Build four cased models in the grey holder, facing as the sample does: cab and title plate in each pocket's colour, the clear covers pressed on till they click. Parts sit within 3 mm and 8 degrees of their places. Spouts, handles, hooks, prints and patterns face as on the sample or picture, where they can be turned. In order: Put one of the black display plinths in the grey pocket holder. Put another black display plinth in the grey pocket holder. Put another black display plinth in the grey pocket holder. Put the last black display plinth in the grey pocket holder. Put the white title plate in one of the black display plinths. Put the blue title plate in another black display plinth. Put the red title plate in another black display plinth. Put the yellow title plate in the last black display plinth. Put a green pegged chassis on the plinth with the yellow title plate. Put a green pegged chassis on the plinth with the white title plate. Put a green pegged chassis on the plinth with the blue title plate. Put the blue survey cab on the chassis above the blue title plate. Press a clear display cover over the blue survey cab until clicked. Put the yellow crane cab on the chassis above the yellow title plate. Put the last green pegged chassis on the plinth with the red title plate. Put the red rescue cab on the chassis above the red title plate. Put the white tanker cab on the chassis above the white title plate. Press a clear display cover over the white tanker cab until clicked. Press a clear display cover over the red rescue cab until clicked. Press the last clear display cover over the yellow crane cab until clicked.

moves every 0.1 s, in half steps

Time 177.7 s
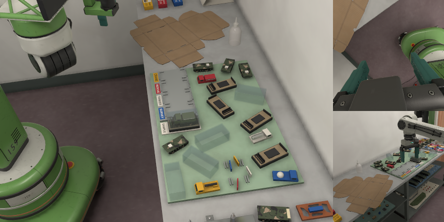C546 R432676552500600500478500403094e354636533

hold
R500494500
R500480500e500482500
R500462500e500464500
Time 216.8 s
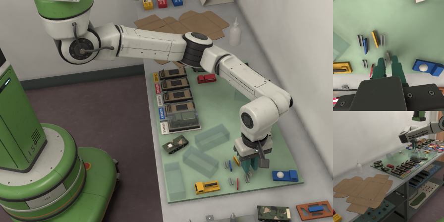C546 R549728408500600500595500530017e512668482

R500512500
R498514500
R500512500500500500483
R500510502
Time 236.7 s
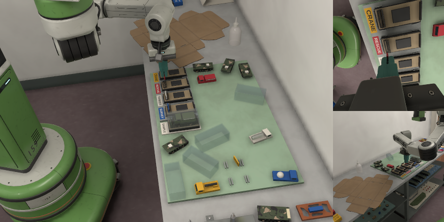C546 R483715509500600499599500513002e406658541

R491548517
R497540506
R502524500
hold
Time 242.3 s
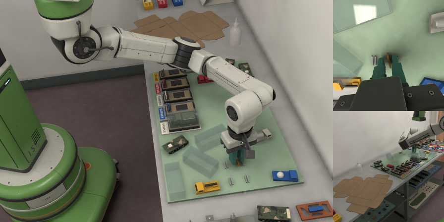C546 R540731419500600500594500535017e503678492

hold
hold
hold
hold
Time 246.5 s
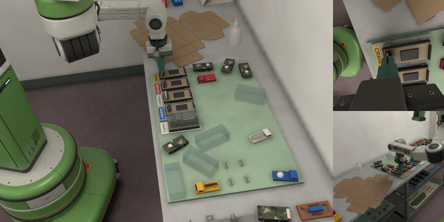C546 R479725529500600500599500513002e398660538

R500508498
R500508500
hold
hold
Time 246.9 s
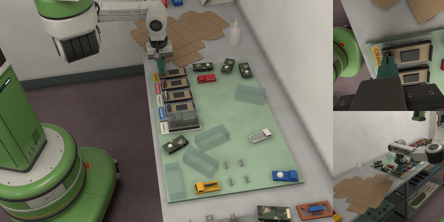C546 R480726529500600500599500513002e398661537

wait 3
R498502500
hold
hold
R500500500
hold
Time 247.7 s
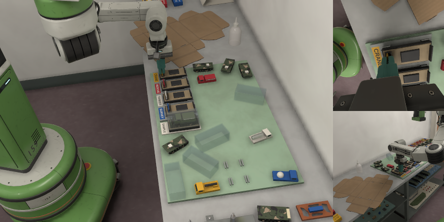C546 R479726529500600500599500513002e398661537

hold
hold
R500500500500500500512
hold
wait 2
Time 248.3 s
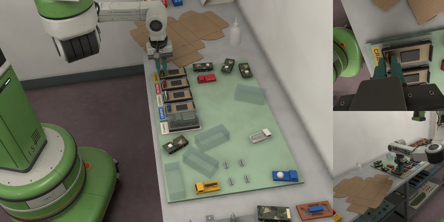C546 R480726529500600500599500513014e398661537

hold
hold
R500494500
R500478500
R508468501
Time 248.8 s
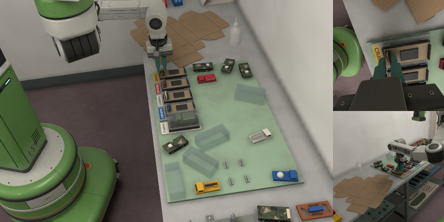C546 R480723529500600500599500513014e398660538

R524468504500504498500
R546476506500510500538
R571488510500516500500
R595496514500520500500e595492526
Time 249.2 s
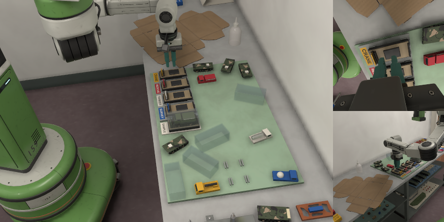C546 R492719530500600500600500505014e407658541

R611500517500524500500e610492523
R619500518500526500500e617490516
R621500519500526498500e616490508
R621498519500524498500e616490500
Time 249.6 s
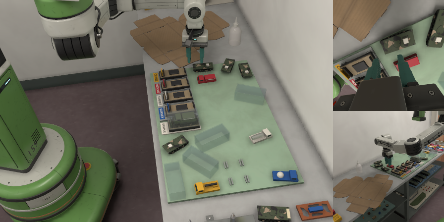C546 R517720535500600500599500486043e432656545

R621498519500524498500e615492491
R617504518500524498500e613492483
R603514516500522498500e601496477
R583522514500518498500
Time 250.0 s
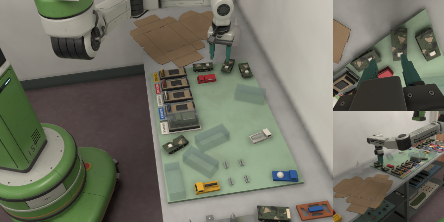C546 R541721538500600499595500469052e456654541

R555532509502512498500
R532530505502508498500
R513518504
R504504503500500500500
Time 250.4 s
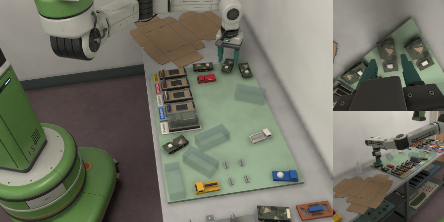C546 R547726539500600500594500465052e465657538

hold
R498500500
R498504500
R500516500
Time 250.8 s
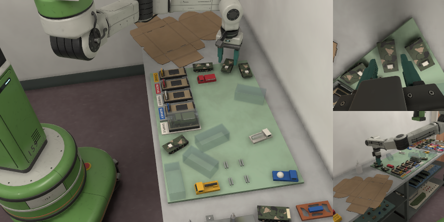C546 R547727539500600500594500465052e465657538

R500524500
R500526500
R500522500500500498477
R500514500
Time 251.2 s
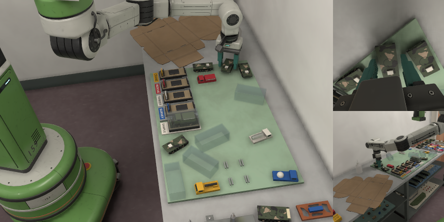C546 R547732539501600500594499465052e465660537

R498504500
hold
hold
hold
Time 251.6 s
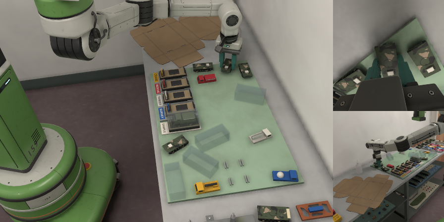C546 R547732539501600500594499465037e465660537

hold
hold
R492482499502506502500
R478460496502512502500
R454434494500524500500e448462530
